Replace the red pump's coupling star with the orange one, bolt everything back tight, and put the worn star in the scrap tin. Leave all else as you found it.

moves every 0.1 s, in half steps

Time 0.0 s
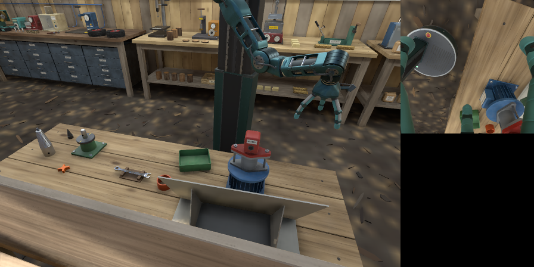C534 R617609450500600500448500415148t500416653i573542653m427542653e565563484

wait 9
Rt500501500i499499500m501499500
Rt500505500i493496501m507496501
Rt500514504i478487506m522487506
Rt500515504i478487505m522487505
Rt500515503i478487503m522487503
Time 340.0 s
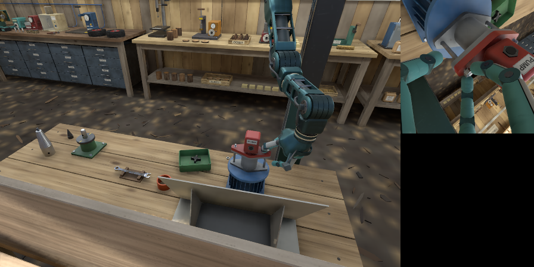C534 R559618407463572559462430561034t500453653i512507652m487508654e574557450

R495490496500544500500
R499482498499508498500
R507488503499454498500i502501501m499500499
R512496511500410500500m494503502
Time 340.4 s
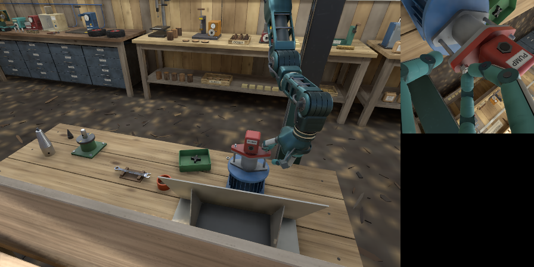C534 R559616406458572555455431557029t500453653i510506651m491505651e573556449

R514500517499388503500m495503502
R511500519500384500500m498501501
R505500518500384500500
R499502517501386502500
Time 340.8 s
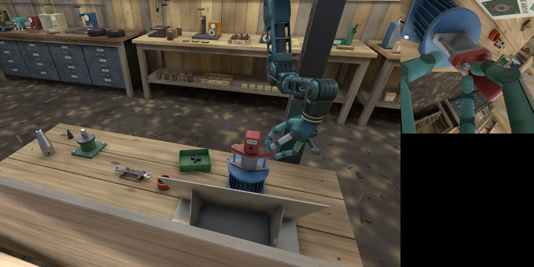C534 R560616409431572503428431505033t500453653i512507652m487507653e578572469

R494504516501386502500
R493506514501394502500
R497510509501434502500
R501514502501480502500
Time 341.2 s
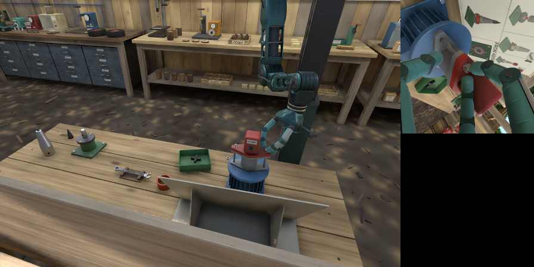C534 R559617410441572463438430463033t500453653i512507652m488507653e575580488

R504510492500528500500
R504506488502562499500i499499500
R503504486502576499500i496498499
R503502486500576500500i494497498
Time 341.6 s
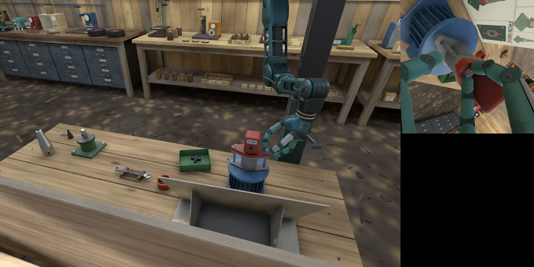C534 R560619409431572492429430492035t500453653i513508653m486508653e577577479

R501500490500576500500i493496497m502499499
R499498491500576500500m504497498
R496498491500576500500m506496497
R496500491499576498500i494497497m508495497
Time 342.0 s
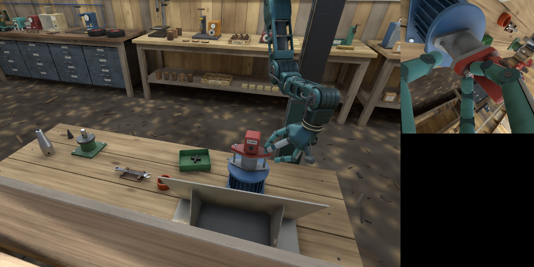C534 R559618407437571530436430531034t500453653i512507653m486508653e578568463

R494500492499576498500m509495496
R493500493499576498500
R493500493499576498500
R491498494498572501500
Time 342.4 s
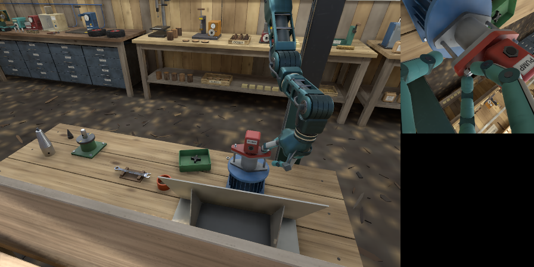C534 R559618407459572557458430558034t500453653i512507653m487507653e574557450

R495490496498546501500
R499482498
R500488500i503502501m499501500
Ri505503502m493504503
